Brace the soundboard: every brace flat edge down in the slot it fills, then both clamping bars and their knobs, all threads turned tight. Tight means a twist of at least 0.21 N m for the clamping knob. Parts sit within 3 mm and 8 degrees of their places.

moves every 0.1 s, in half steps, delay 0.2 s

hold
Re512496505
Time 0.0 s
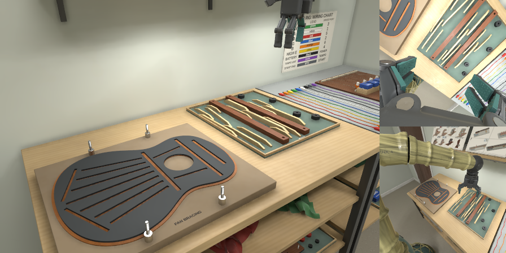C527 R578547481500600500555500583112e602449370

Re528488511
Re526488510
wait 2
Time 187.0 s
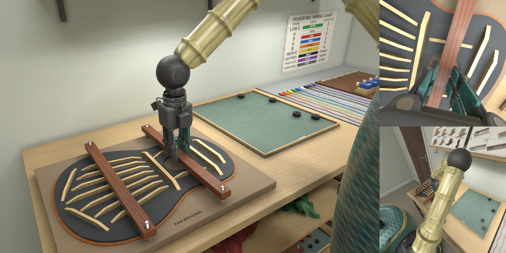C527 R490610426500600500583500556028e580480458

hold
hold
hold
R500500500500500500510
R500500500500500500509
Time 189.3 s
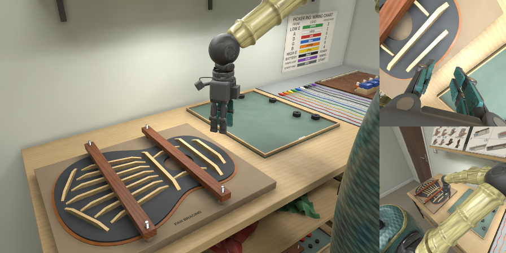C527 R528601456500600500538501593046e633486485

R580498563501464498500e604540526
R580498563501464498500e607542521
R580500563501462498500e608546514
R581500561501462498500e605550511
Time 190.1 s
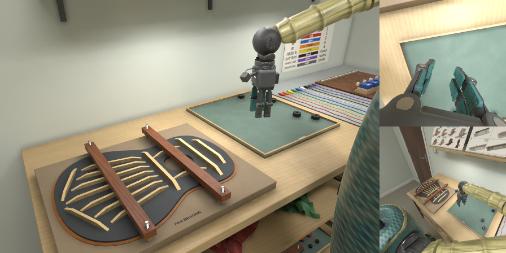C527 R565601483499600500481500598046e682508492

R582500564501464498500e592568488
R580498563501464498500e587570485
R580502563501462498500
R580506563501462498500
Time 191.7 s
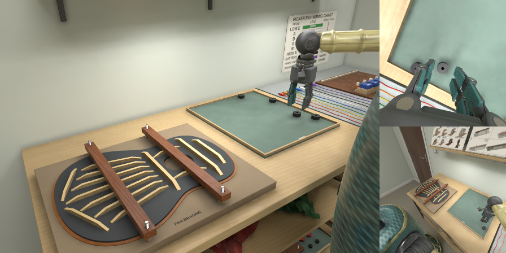C527 R607610516500600500426500567046e723548484

R501534498
R499522497
R498514499
R500508500
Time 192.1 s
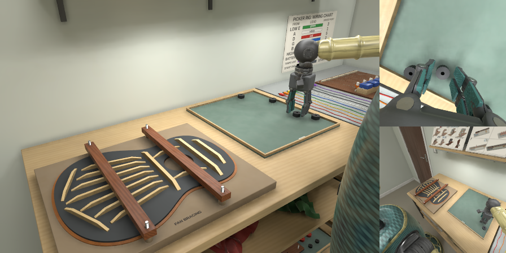C527 R607619516500600500426500567046e722549484

hold
hold
R499498497500500500460
R498498499500500500460
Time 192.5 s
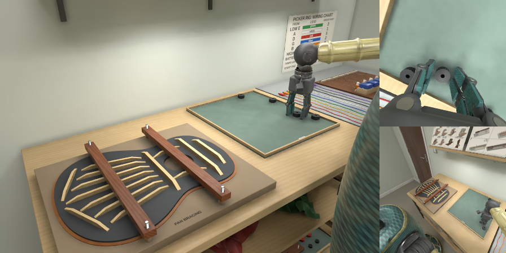C527 R607620516500600500426500567046e722550484

R498498499500500500460
R498498499500500500472
hold
hold
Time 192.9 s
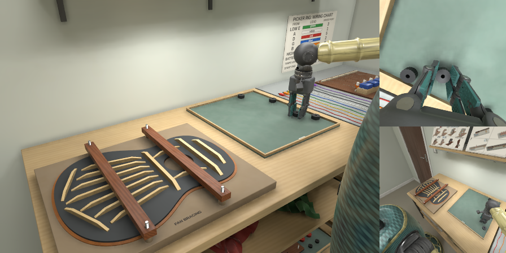C527 R607620516500600500426500567027e722549484

R501476498
R499452497e501498498
R493436496501498498500e495484502
R482430495501496498500
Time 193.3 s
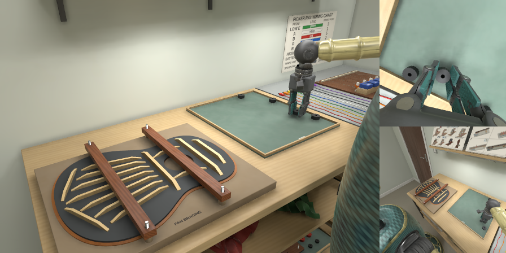C527 R607615516499600500426499567027e723550484

R459430487500484500500
R437434478498472499500
R418450472498468499500
R406468468500466500500
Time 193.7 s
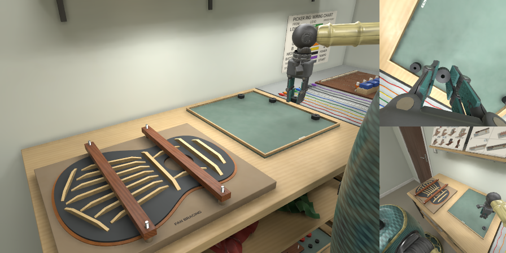C527 R599600513500600500418500558027e715536486

R402484468501466503500e410428525
R401494470499466502500e406444527
R401500470499466502500
R400502467499466502500
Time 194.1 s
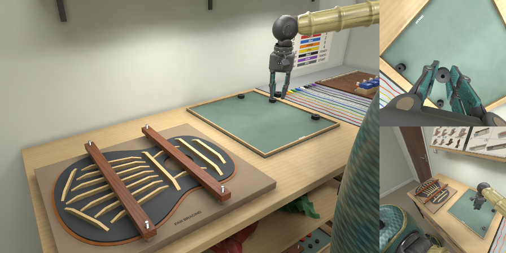C527 R578596507501600500406501535027e695518492

R401500465501468503500
R400498467501468503500e403472516
R402500468499466502500
R401502470499466502500
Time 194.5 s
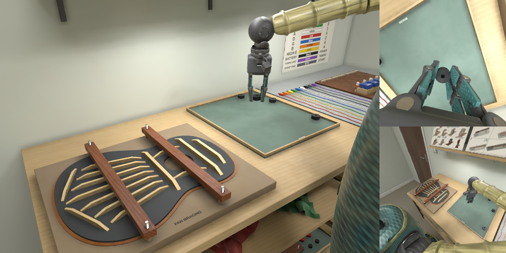C527 R556595499501600501401501511027e671508495

R400502467499466502500
R400500467499466502500e403494507
R401500470501466503500e405500504
R401502470501466503500e404502501
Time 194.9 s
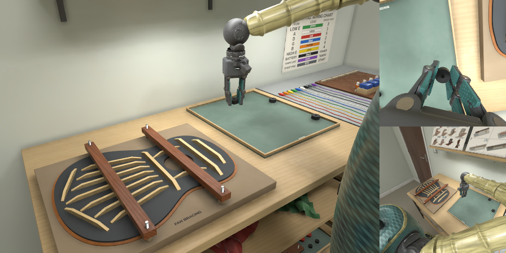C527 R534596492501600500401501484027e648504497

R400500467499466502500
R399500469499466502500
R401500470501466503500e405510490
R401500470501466503500e408514490
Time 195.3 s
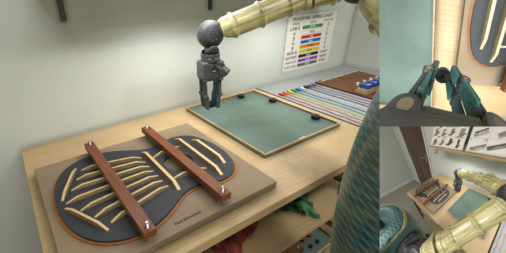C527 R512596485501600500409501459027e626504496

R401500470499468502500e407516487
R401500470499468502500e407518482
R401502470502466501500e409522479
R402504468502466501500e408524476
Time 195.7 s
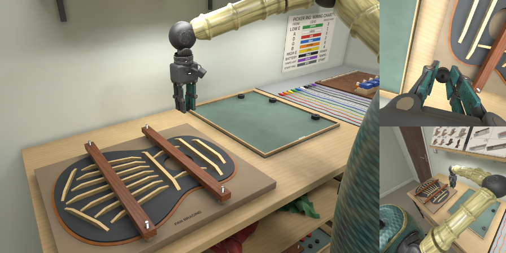C527 R490596478501600499422500438027e605507493

R403506469501468503500e411526475
R410510473501470503500e418528475
R429516480501478503500
R450520487501486503500
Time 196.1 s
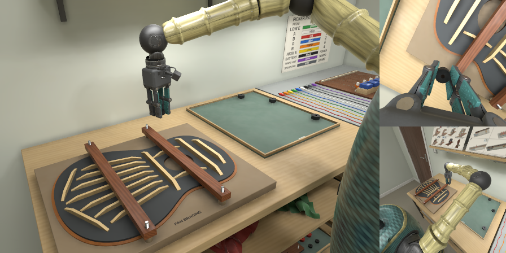C527 R471597472501600500437500422027e589512488

R473516495
R491512500
R499506502500500500500
hold
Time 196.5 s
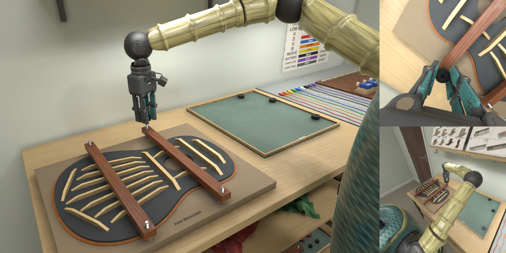C527 R461601469500600500445500417027e578516484

hold
R501504498
R501508498
R500510500
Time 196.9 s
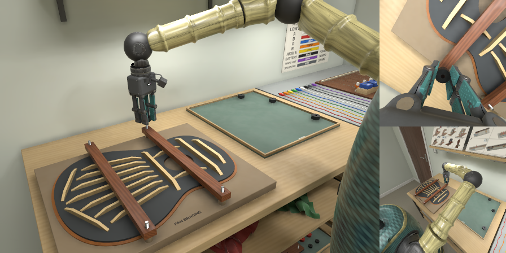C527 R462601469500600500445500417027e578517485

R500508500
R500508500
R500506500
R500504500
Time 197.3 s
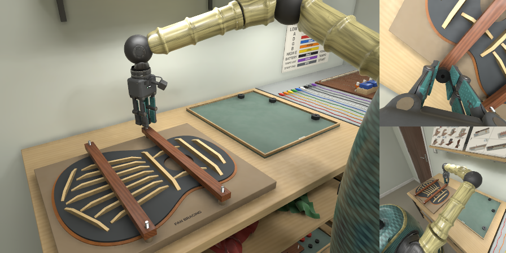C527 R462603469500600500445500417027e577517485

hold
hold
hold
R500506500
R500510500500508500500
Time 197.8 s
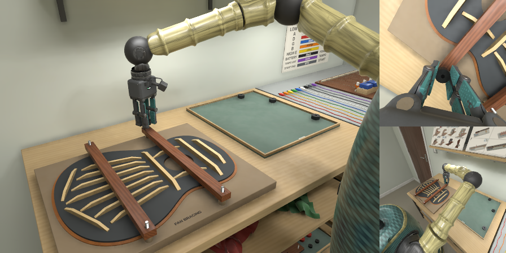C527 R462604469500600500445500417027e577518485

R500508500500544500500e497496496
R500502500500584500500e498480487
R500500500502600501500
R500500500502604501500e493466478
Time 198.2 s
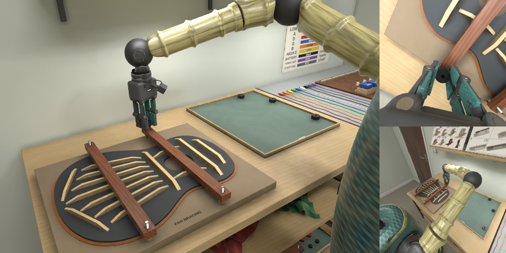C527 R462606470500600500427500432027e577516483

R500500500502606501500
R500500500502608501500e492464473
R500500500502610501500
R500500500502610501500
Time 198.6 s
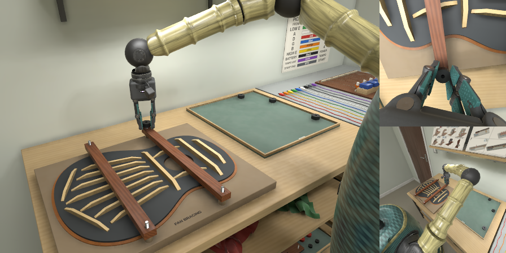C527 R462606470500600500400500505027e575509478

R502500501503610499500e488462464
R502500501501608498500
R502500501500608500500
R502500501503610499500
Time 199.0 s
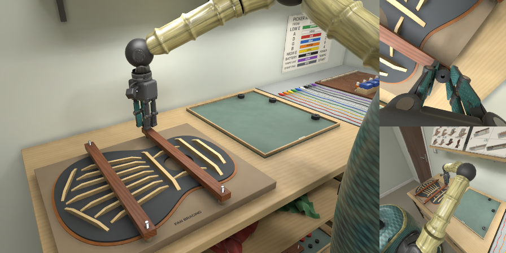C527 R462606469500600500437500578027e572501471

R502500501501610498500e481464451
R502500501501610498500
R502500501501610498500e477466445
R502500501501610498500
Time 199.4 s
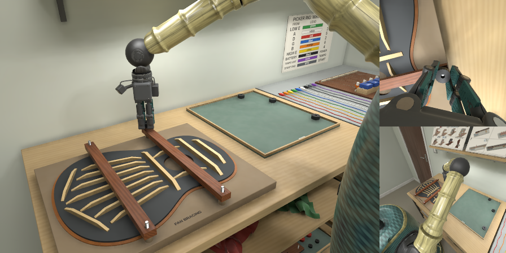C527 R462606469499600499516501599027e568492460

R502500501501608498500
R501500498501608498500e474474438
R501500498501610498500
R500500500501610498500
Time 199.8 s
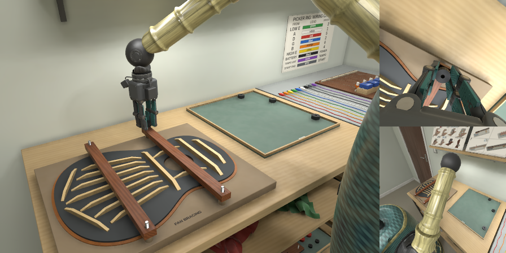C527 R462606469499600500584501555027e563486447

R500500500501610498500e469486431
R500498500501606498500
R500498500501570498500
R500498500501528498500
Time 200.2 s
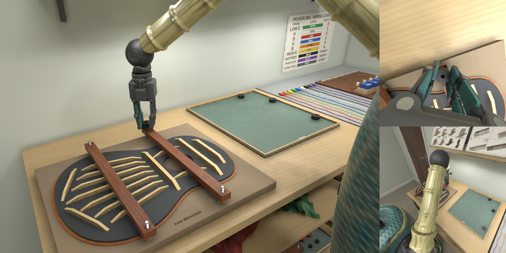C527 R462606469499600500599500484027e558483437

hold
hold
R502498501501452498511
R502500501501406498500e527508560
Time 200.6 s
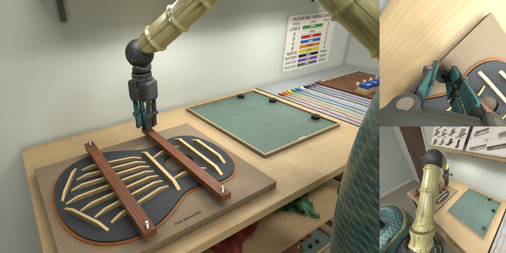C527 R462606469500600500588500453027e555482430

R502500501500392500500
R500500500498390499500
R499500497498390499500
R498500499500390500500e529526565
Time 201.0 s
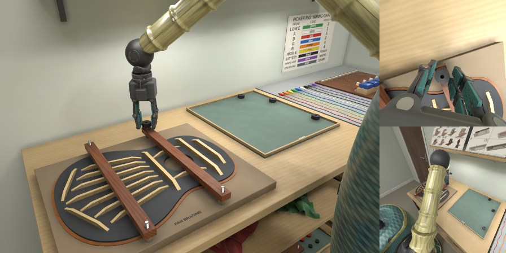C527 R462606470500600500598500518038e561485444

R500500500500392500500
R500500500500392500500
R501500498500390500500e525532559
R501502498500390500500
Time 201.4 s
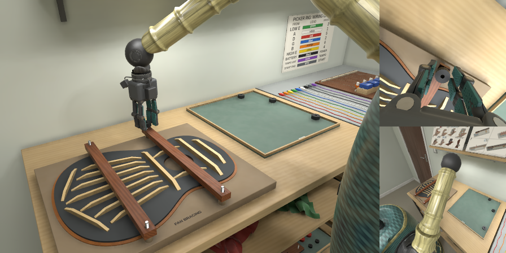C527 R462606470500600500561500579038e566489454

R500500500500392500500
R498500499500392500500e519540549
R499500497498392499500
R502500501498390499500
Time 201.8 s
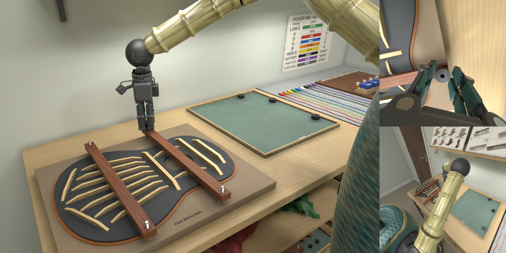C527 R462606469500600500472500596038e572498468

R500500500500390500500e513538539
R499500497500392500500
R500502500500392500500e510538532
R500502500500390500500
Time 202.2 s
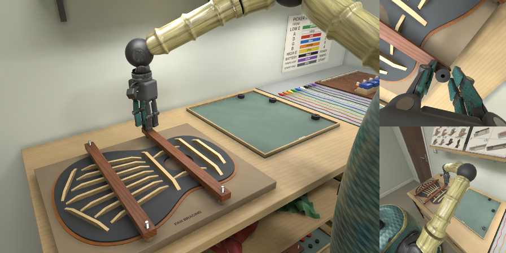C527 R462606469500600500410500543038e574507477

R500500500500392500500e508538527
R501500498500406500462
R500500500500476500500
R500500500500558500500e495482488
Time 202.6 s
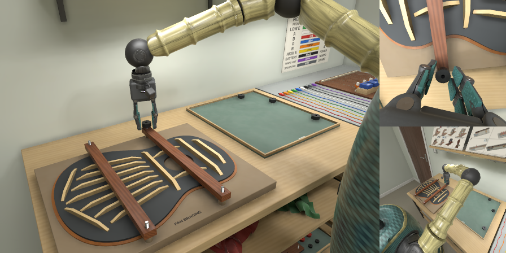C527 R462606470500600500407500464038e577515483

R501498498500600500500
R501498498500610500500e492464473
R501498498501610498500
R500498500501610498500e488462467
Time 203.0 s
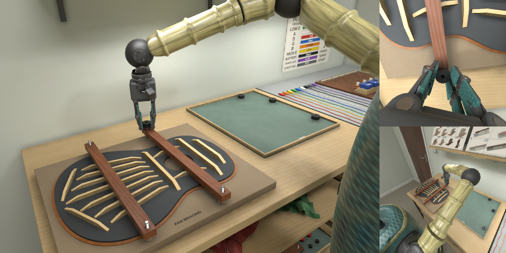C527 R462606470500600500400500505027e575509479

R500498500500610500500
R500498500501610498500e485462460
R500498500501610498500
R500498500501610498500e483462455
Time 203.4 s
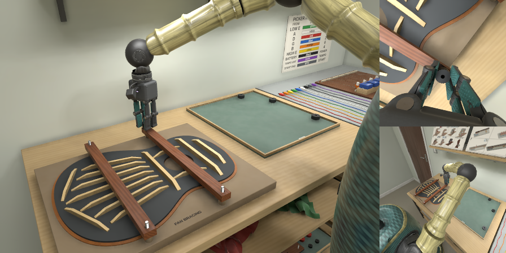C527 R462606469500600500437500578027e572501471

R500498500501610498500
R500498500501608498500e480464448
R500498500501608498500
R500498500500610500500e477468445
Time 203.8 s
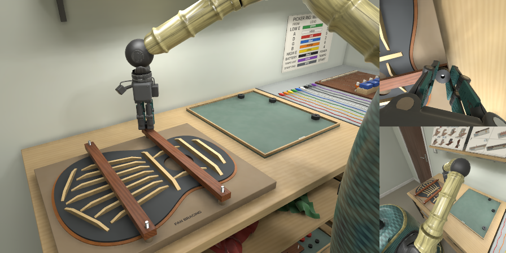C527 R462606469500600500506500600027e569495463

R500498500503610499500
R500498500501610498500e474474438
R500498500500608500500
R502498501503608499500
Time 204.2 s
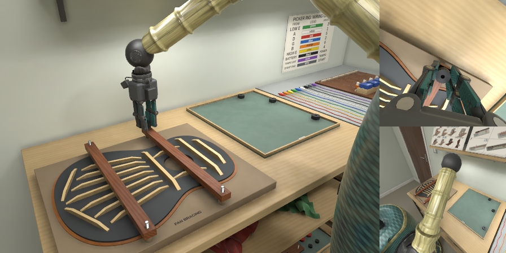C527 R462606469500600500584500554027e563486448

R502498501503610499500e470484432
R500498500501610498500
R502498501501608498500
R500498500501606498500
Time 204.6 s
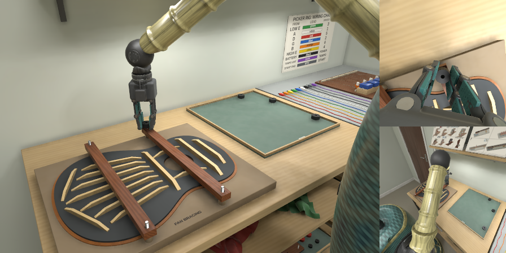C527 R462606469500600499596500474027e557483434

R500498500501572498500
R500498500501528498500
hold
hold
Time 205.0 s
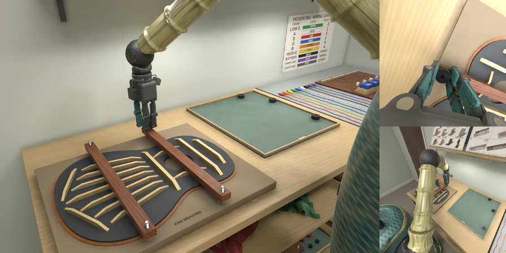C527 R462606469500600500562500422027e552482424

R502498501501452498511e516498534
R502498501501406498500
R502498501500390500500
R501498498500390500500
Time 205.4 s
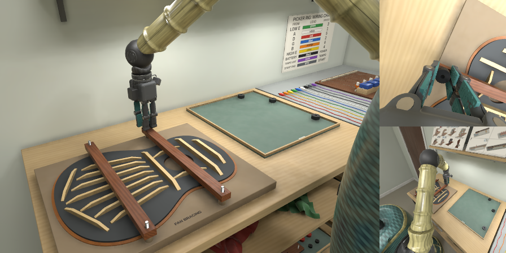C527 R462607469500600500579500439033e555482430

R499500497500390500500e530516571
R500500500498390499500
R501500503498392499500
R500500500500392500500e527526564
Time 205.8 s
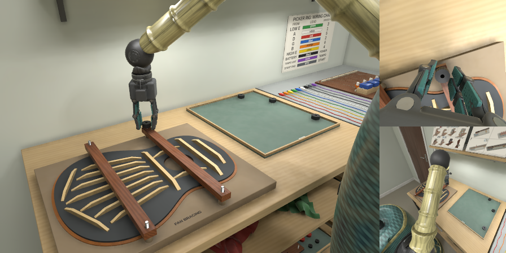C527 R462606469500600500598500518038e562485445

R499500497500392500500
R500500500500390500500
R500500500500390500500e524534558
R499500497500392500500
